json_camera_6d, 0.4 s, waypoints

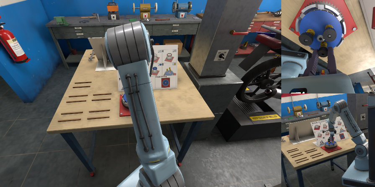R -18 -11 768, 0 74 67, 39 -62 68, 24. Head -40 42. Camera 611, 0 -74 -67
{"arm": {"position": [-0.018, -0.011, 0.768], "rotation": [-0.920, -0.263, 0.292, 0.392, -0.617, 0.682], "gripper": 0.024}, "head": [-0.700, 0.732]}

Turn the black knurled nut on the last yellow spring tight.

{"arm": {"position": [-0.012, -0.006, 0.762], "rotation": [-0.200, -0.660, 0.724, 0.980, -0.139, 0.143], "gripper": 0.015}, "head": [-0.697, 0.733]}
